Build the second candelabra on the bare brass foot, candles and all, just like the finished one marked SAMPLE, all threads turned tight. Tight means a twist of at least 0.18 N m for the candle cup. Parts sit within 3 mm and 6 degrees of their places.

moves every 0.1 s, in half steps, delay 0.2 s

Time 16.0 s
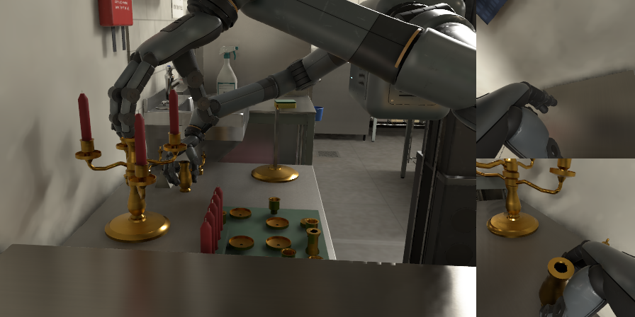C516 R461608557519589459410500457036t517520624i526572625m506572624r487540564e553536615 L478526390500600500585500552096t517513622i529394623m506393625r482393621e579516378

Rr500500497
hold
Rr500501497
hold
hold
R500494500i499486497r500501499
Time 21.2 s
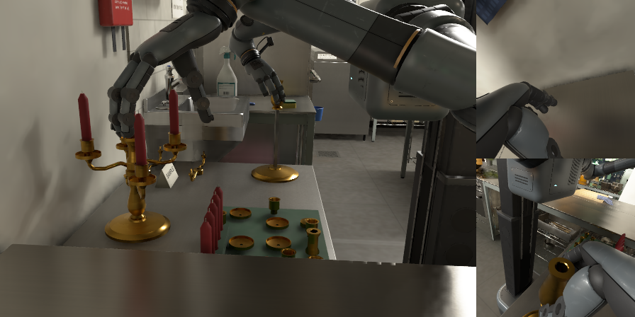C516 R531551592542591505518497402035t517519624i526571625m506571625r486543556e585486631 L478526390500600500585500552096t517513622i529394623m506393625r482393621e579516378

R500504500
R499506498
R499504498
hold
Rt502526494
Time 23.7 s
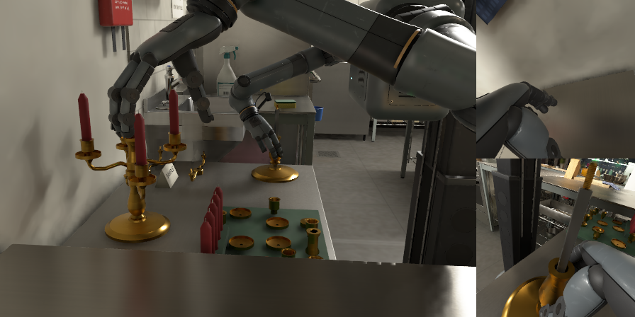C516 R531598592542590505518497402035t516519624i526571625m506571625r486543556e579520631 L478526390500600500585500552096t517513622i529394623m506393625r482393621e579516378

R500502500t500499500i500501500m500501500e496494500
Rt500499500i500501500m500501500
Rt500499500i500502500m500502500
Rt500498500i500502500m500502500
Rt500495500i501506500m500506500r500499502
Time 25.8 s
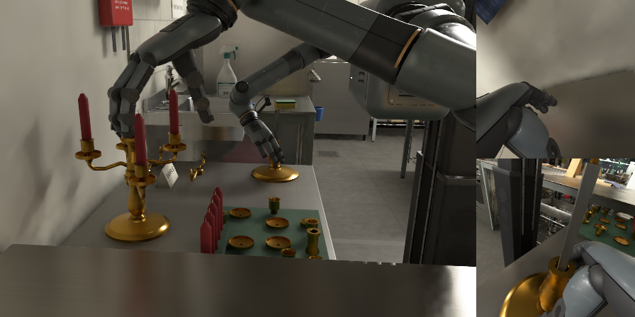C516 R531600592542590506519498402062t516507624i527587625m506586625r487540566e573511631 L478526390500600500585500552096t517513622i529394623m506393625r482393621e579516378

Re479472497
Re479472497
Re479474497
R501500502
Re493492499
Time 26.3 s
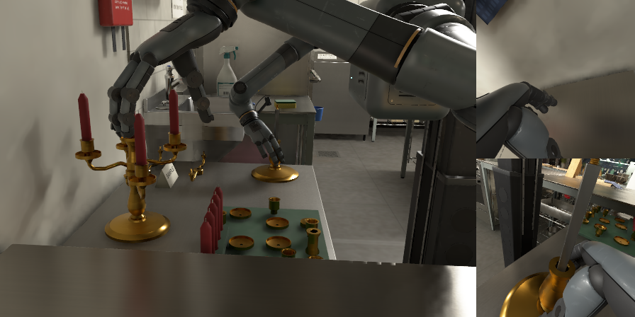C516 R531600592542590506519498402062t516507624i527587625m506586625r487540566e567502631 L478526390500600500585500552096t517513622i529394623m506393625r482393621e579516378

hold
hold
hold
R500470500
R500442500
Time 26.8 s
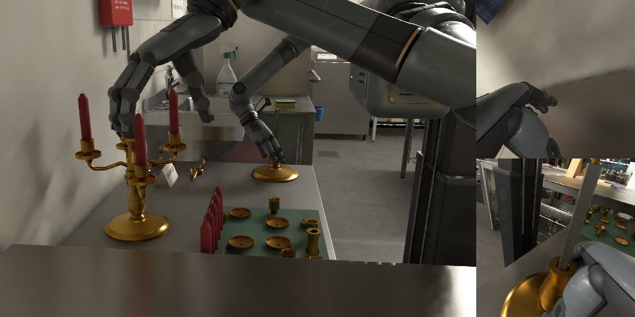C516 R531601592542590506519497402062t516507624i527587625m506586625r487540566e565500630 L478526390500600500585500552096t517513622i529394623m506393625r482393621e579516378

R500432500
R502434499
R500434500
R500438500
R500462500
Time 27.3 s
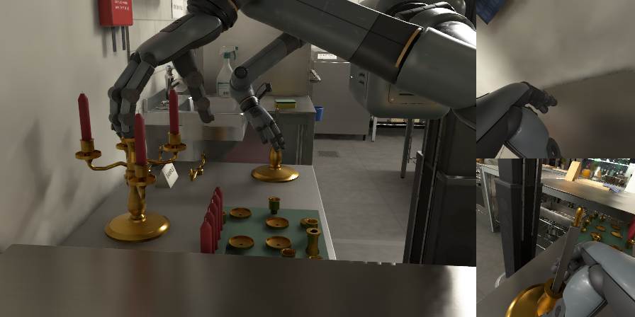C516 R531587592542591506519498402062t516507624i527587625m506586625r487540566e570493631 L478526390500600500585500552096t517513622i529394623m506393625r482393621e579516378

hold
hold
hold
Rm500500499
Rt500495500i500505501m500489496
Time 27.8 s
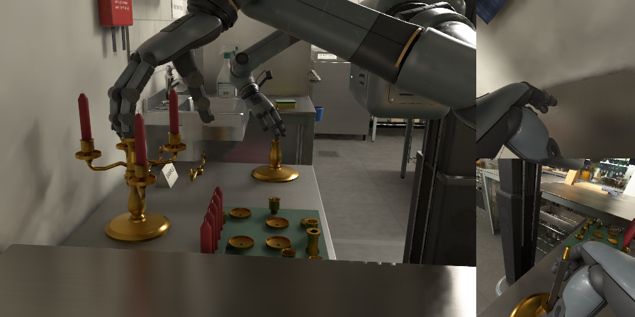C516 R531579592542591506519498402062t516507624i527587625m506586625r487540566e573489631 L478526390500600500585500552096t517513622i529394623m506393625r482393621e579516378

Rt500488500i501512501m500470482
Rt501483499i502516499m500463464
Rt501486498i501512498m500473461
hold
hold
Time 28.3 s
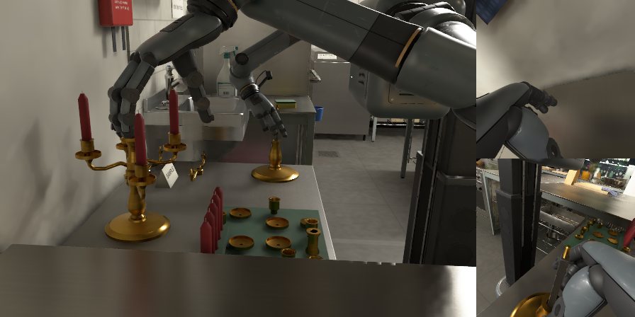C516 R531579592542590506519497402067t517492623i529602625m506550596r487540566e573489631 L478526390500600500585500552096t517513622i529394623m506393625r482393621e579516378

Rm500499494
Rt500499500m500500495
R497494499500504500500
R490482498500508500500
R480468496500514500500
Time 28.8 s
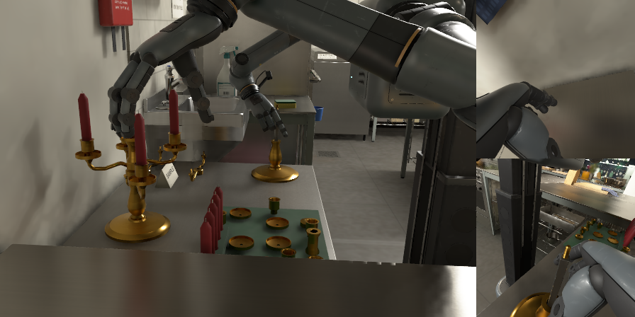C516 R531579592542590506519497402071t517487622i529605624m506544576r487540566e573489631 L478526390500600500585500552096t517513622i529394623m506393625r482393621e579516378

R467454491500524500500
R451446485503536501500t500507502i499490502
R436444476503548503500t500513502i499485502
R423446472502558504500t500514501i499486500
R417454472501562502500i499490499
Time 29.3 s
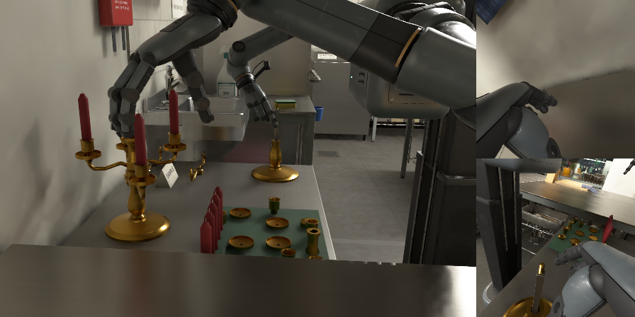C516 R522568589542591497496499400064t517491623i528599625m506544575r487540566e575485631 L478526390500600500585500552096t517513622i529394623m506393625r482393621e579516378

R413462474501566502500i499490500
R410472477502568504500i500494500
R408480483503568503500t499502498i499495500
R411488488503570503500t499508500i499496500
R411496497503570503500t500501500i500499500
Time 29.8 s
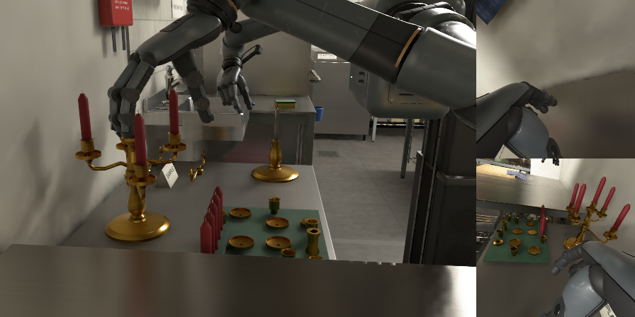C516 R498557581532592476440500420043t517503624i527582625m506544575r487540566e576483631 L478526390500600500585500552096t517513622i529394623m506393625r482393621e579516378

R411502503503570503500t500505500i499494499m500500499r500500499e488498497
R413508512503570503500t500499500i500498500m500499500r500500501
R417512516505566502500t500503500r500500501
R419520520504566500500t500503500
R418526527503566501500t500504500
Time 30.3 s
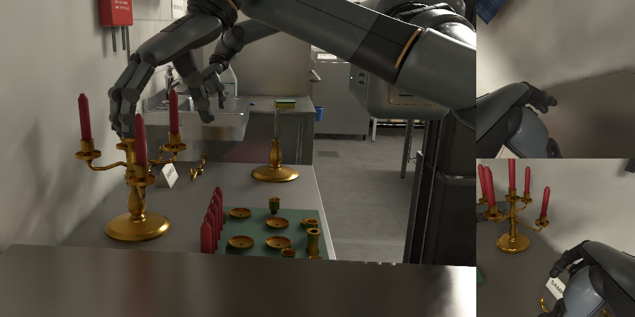C516 R474557582513593464404503472035t517509624i526577625m506544575r487540567e571484630 L478526390500600500585500552096t517513622i529394623m506393625r482393621e579516378

R419534531503566501500t500504500
R419544535503566501500t500504500i500496500m500500499r500500499
R423554538504564500500t500501500i500501500m500501500
R425562537504562500500t500501500i500501500
R429572533504558500500e431560470
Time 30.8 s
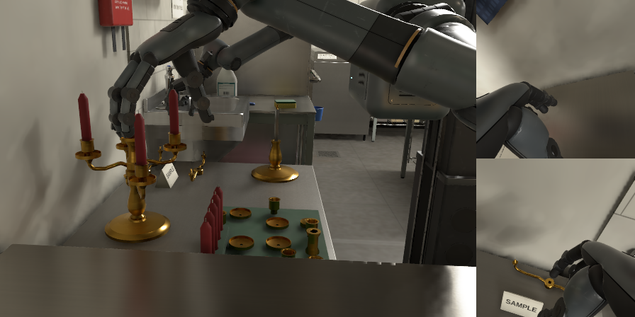C516 R453564589495593464404505526030t517514624i526577625m506543575r487540567e562491629 L478526390500600500585500552096t517513622i529394623m506393625r482393621e579516378

R438578524503552501500r500500501
R448582515503546501500
R463578506503536501500
R474566496503526501500
R484548494502516499500
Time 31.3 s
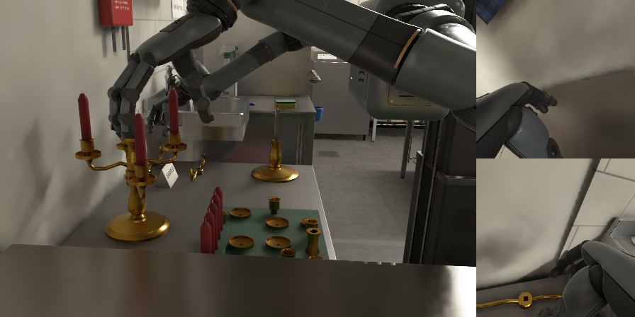C516 R435583597480594472429505570030t517514624i526578625m506544575r487540567e545507620 L478527390500600500585500552096t517513622i529394623m506393625r482393621e579516378

R493532494502510499500
R498518496
R499510498
hold
hold
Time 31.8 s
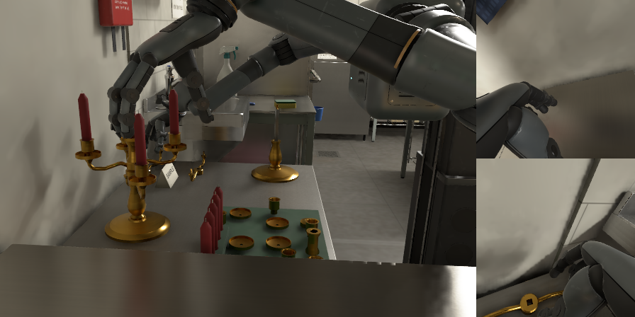C516 R430594596476594476440505580030t517514624i526578625m506544575r487540567e538516614 L478527390500600500585500552096t517513622i529394623m506393625r482393621e579516378

R500502500
hold
R500500500
hold
R500502500
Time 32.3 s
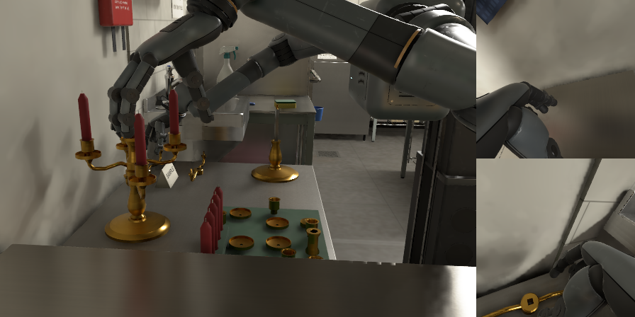C516 R430595596476594476440505580030t517514624i526578625m506544575r487540567e538516614 L478526390500600500585500552096t517513622i529394623m506393625r482393621e579516378

R497510499
R496522495e488506488
R491534491
R488544488501500502500
R488548488
R488546488
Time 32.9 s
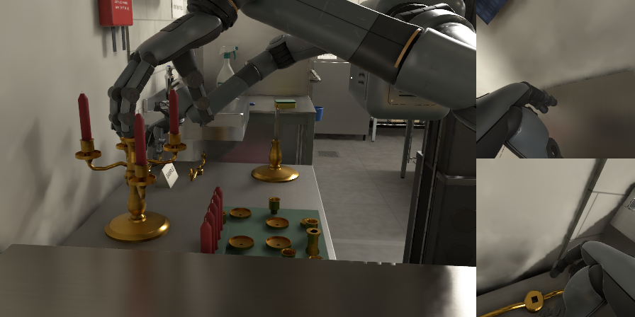C516 R429601595476594476440505580030t517514624i526578625m506544575r487540567e536518611 L478526390500600500585500552096t517513622i529394623m506393625r482393621e579516378

R491538491
R494530492t500502500i500498500
R496520495t500507499i499493499m500499499r500500498
R497512497t500502500i500498500m500499500r500500499
R499506498t500499500i500502500
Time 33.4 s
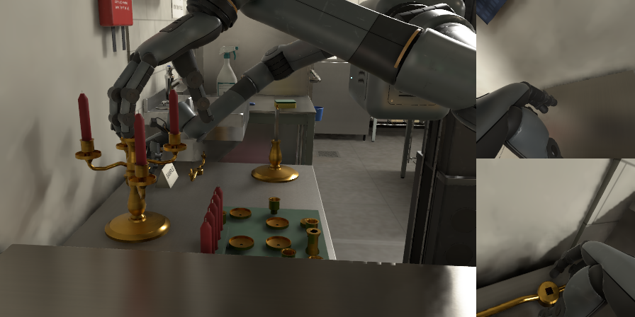C516 R426612592476594477440504580026t517517624i526575625m506544575r487540567e533527603 L478526390500600500585500552096t517513622i529394623m506393625r482393621e579516378

R500502500r500500501
hold
Rt500505500i500495500
Rt500511500i499489500
Rt500508500i499491500
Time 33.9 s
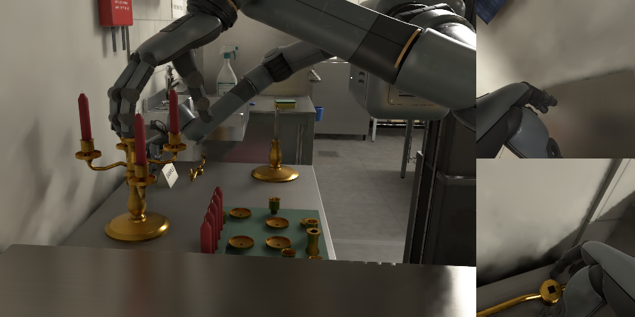C516 R426612592476594477440504580026t517517624i526575625m506543575r487540567e533528603 L478526390500600500585500552096t517513622i529394623m506393625r482393621e579516378

Rt500505499i500496499m500500499r500500499
Rt501510497i499491497m500500497r500500497
Rt502517495i499485495
Rt502517496i499484496m500500497r500500497
Ri499484495m500500497r500500497
Rm500500497r500500497
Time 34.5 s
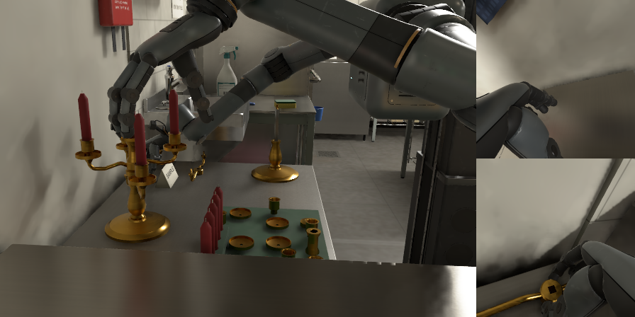C516 R426613592476594477440504580014t516525623i525568624m506543573r487540564e533528603 L478526390500600500585500552096t517513622i529394623m506393625r482393621e579516378

Rt503516496m500500497r500500497
Rm500500497r500500497
hold
Rm500500497r500501498
hold
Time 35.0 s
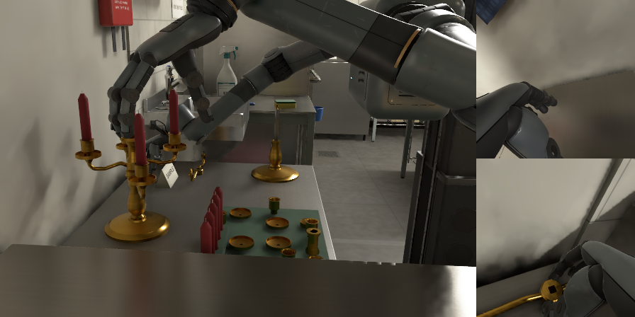C516 R426613592476594477440504580013t516525623i525568624m506543567r487540559e533528603 L478526390500600500585500552096t517513622i529394623m506393625r482393621e579516378

hold
R500494500m500501498r500501499
R500488500
R500480500
R501474502
R503468501500496500500
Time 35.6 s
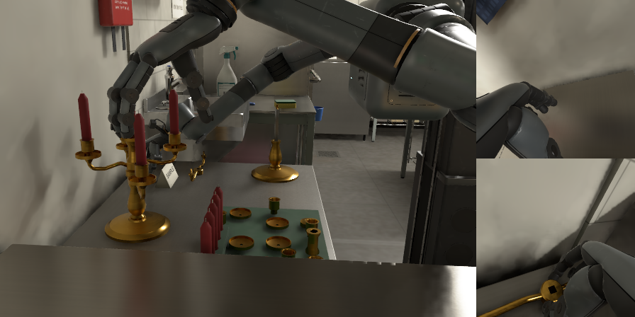C516 R426611592476594477440504580014t515526623i525568624m506544564r487542557e533526604 L478527390500600500585500552096t517513622i529394623m506393625r482393621e579516378

R503462501500492500500e500468520
R502456499500490500500e503466521
R503454501500490500500
R506448499500486500500
R508442498499482498500
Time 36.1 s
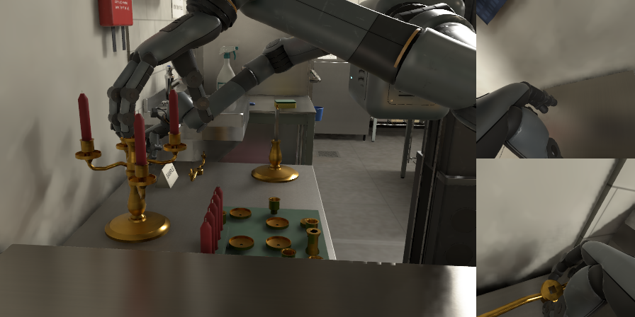C516 R426601592477594475435504576014t515526623i525568624m506544564r487542557e534520609 L478526390500600500585500552096t517513622i529394623m506393625r482393621e579516378

R513438500499478498500t505516496r500501499
R518434501500476500500
R522430501500470500500e527448534
R529426500499464498500e533436533
R538424500499458498500
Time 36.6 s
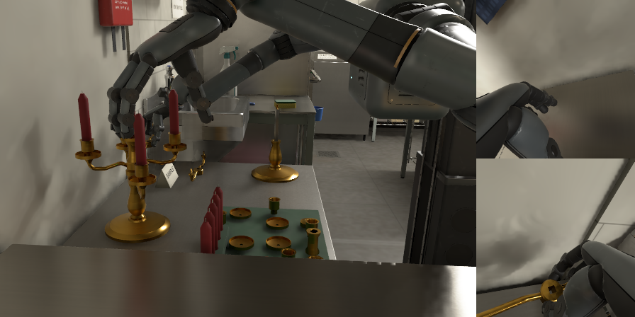C516 R430584592483594472420504560014t517525623i525568624m506544564r486543556e540508617 L478527390500600500585500552096t517513622i529394623m506393625r482393621e579516378

R544422500498452501500
R555424499497444499500
R562424500499438498500
R568430499499434498500
R571440496499432498500
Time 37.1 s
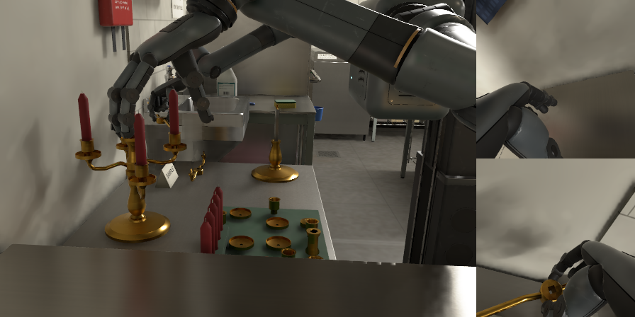C516 R444564592499594467401504516014t517525623i525568624m506544564r486543556e553491625 L478526390500600500585500552096t517513622i529394623m506393625r482393621e579516378

R576444493499428498500
R578450493499426498500
R581456494499428498500
R581460494498428496500
R581468494498428496500
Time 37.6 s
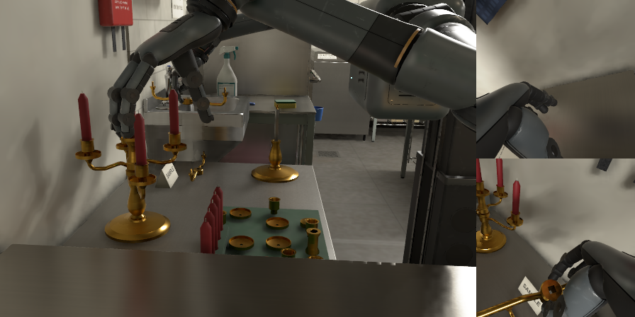C516 R465550590518595474412504453014t517525623i525568624m506544564r486543556e563486628 L478526390500600500585500552096t517513622i529394623m506393625r482393621e579516378

R582472495498426496500e506492499
R583476495498426496500e499490498
R583478493498428496500
R584484492498428496500
R585488494500428496500
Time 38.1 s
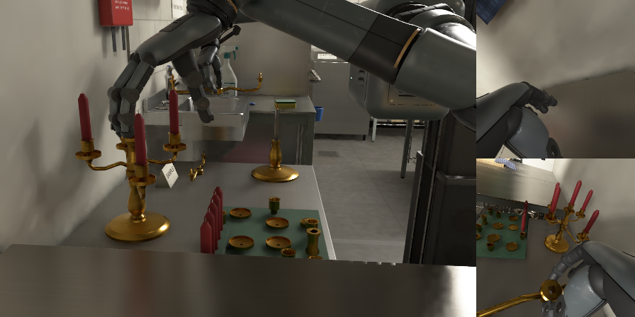C516 R485544589530595489455504411014t517525623i525568624m506544564r486543556e565484629 L478526390500600500585500552096t517513622i529394623m506393625r482393621e579516378

R583490495501428497500
R583494493501428497500
R583498493500428496500
R579500494500428496500
R576502493499428498500
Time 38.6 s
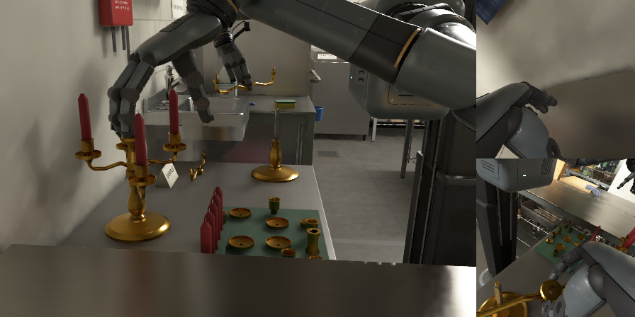C516 R508542588531595511520505402014t517525623i525568624m506544564r486543556e568483629 L478526390500600500585500552096t517513622i529394623m506393625r482393621e579516378

R574506494499428498500
R570512494501428497500
R564516495501430497500
R547518496501438497500e497494497
R530518497501450497500e490502498
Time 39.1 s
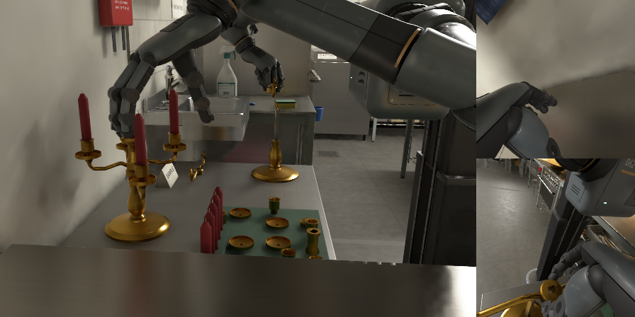C516 R527544587517594528577505436014t517525623i525568624m506544564r486543556e571482630 L478526390500600500585500552096t517513622i529394623m506393625r482393621e579516378

R513512499502470499500e491506500
R504506500
R500502500
R500502500
hold
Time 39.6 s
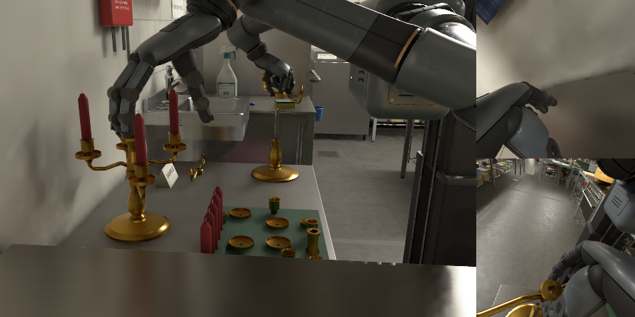C516 R532548587508594533593505463014t517525623i525568624m506544564r486543556e571482629 L478526390500600500585500552096t517513622i529394623m506393625r482393621e579516378

R501500497
hold
hold
hold
R498498505
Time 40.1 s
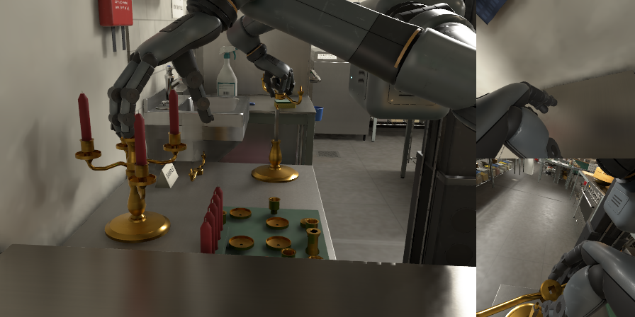C516 R532548587508594533593505463014t517525623i525568624m506544564r486543556e571482630 L478526390500600500585500552096t517513622i529394623m506393625r482393621e579516378

R496500511497500499500
R495504513497502499500
R495506513
R495512513498502501500
R495518509
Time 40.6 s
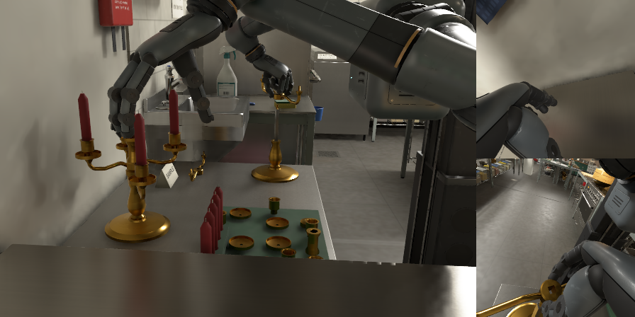C516 R532549589509594532592504462014t517525623i525568624m506544564r486543556e571482630 L478526390500600500585500552096t517513622i529394623m506393625r482393621e579516378

R498520505
R500518500
R499516498
R499512498
R502510499
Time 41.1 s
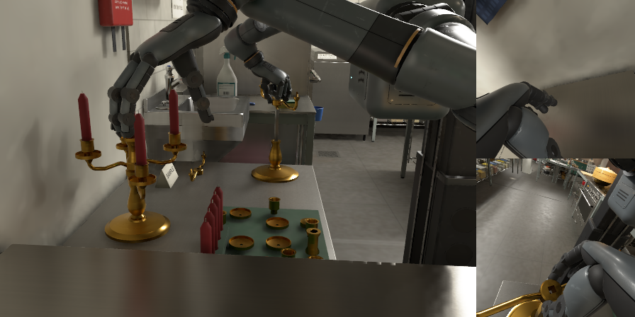C516 R531554591509595531592504461014t517525623i525568624m506544564r486543556e571484630 L478526390500600500585500552096t517513622i529394623m506393625r482393621e579516378

R502508499
hold
R500498500
hold
hold
R500502500
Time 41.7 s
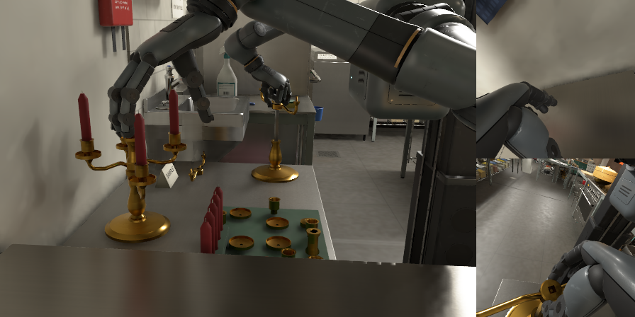C516 R531557591509595531592504461014t517525623i525568624m506544564r486543556e570485630 L478526390500600500585500552096t517513622i529394623m506393625r482393621e579516378

R500506500
R502508499
R502508499503500501500
hold
R499500498500500500500
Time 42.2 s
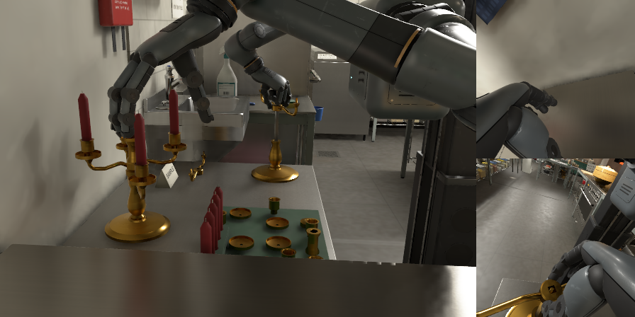C516 R531558591509595531592504461014t517525623i525568624m506544564r486543556e570486630 L478526390500600500585500552096t517513622i529394623m506393625r482393621e579516378

hold
hold
R502508499t502517496
R502520499
R500536500
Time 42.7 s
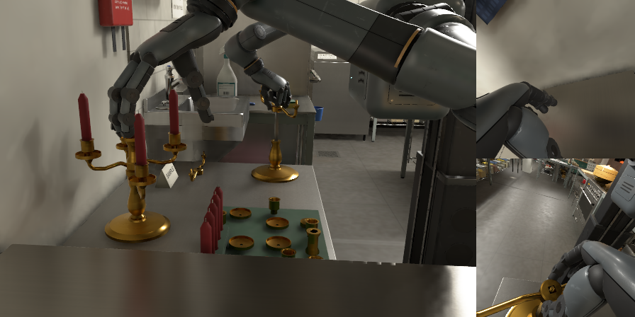C516 R531559591509595531592504461014t517525623i525568624m506544564r486543556e569486630 L478526390500600500585500552096t517513622i529394623m506393625r482393621e579516378

R500548500
R502554499
R502552499
R499548498
R500542500
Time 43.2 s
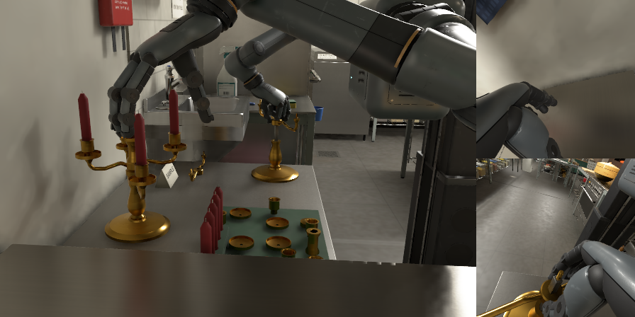C516 R531572591509594532592504461014t516525623i525568624m506544564r486543556e566492630 L478526390500600500585500552096t517513622i529394623m506393625r482393621e579516378

R502534499e490510498
R502528499
R501522497
R501514497
R500506500
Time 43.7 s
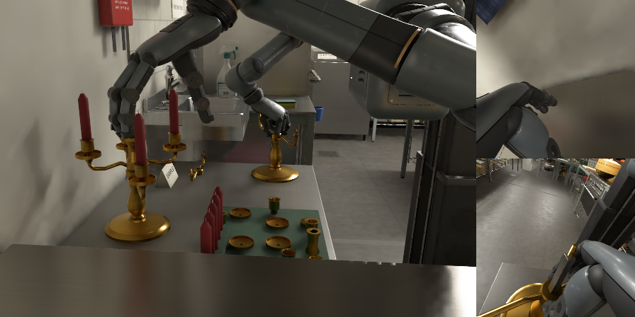C516 R531581591509594532592504461014t516525623i525567624m506544564r486543556e564495630 L478527390500600500585500552096t517513622i529394623m506393625r482393621e579516378

hold
hold
hold
R500502500500504500500
R500500500500506500500
Rt504517496
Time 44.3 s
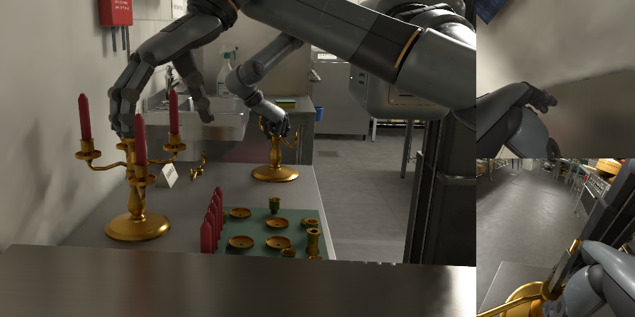C516 R531583591509594532592505461014t516525623i525568624m506544564r486543556e563496630 L478526390500600500585500552096t517513622i529394623m506393625r482393621e579516378

R500502500t503513497i499488497
Rt501504499i500496499
Rt500499500i500501500
Rt500499500i500501500
Rt500498500i500502500
Rt500498500i500502500
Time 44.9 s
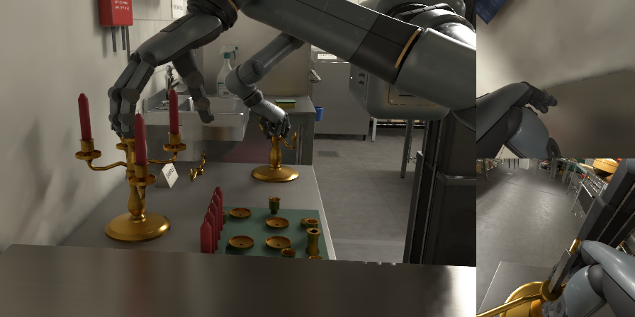C516 R531583591509594531591505459017t516523623i526569624m506544564r486543556e563496630 L478526390500600500585500552096t517513622i529394623m506393625r482393621e579516378

Rt500493500i500506500m500500502r500499502
Rm500500506r500499505
Rt501496500r500499505
R500500500m500500506r500499505
Rm500500505r500499505
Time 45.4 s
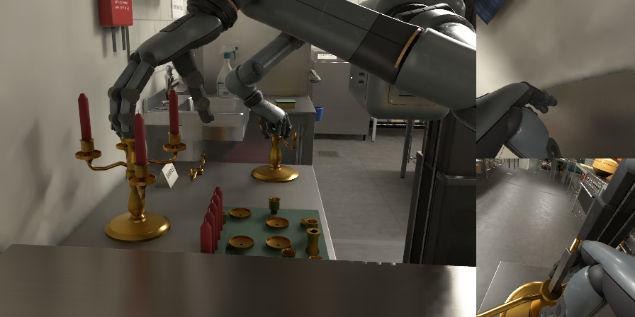C516 R531583591510594531591505459026t516517623i526575625m506544567r487542560e563496630 L478526390500600500585500552096t517513622i529394623m506393625r482393621e579516378

Rm500500505r500499505
hold
hold
R500488500
R499476498
